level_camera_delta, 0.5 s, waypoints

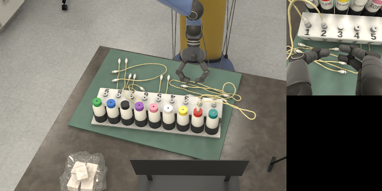R 118 1449 1277, -7 84 -54, -99 3 16, 22, tips 0 -23 159, 15 22 160, -15 21 160. Base. Camera 1548, -6 77 64, 100 8 0

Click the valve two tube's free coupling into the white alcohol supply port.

R498522500506501501501t500499500i500500500m500500500 B500501500
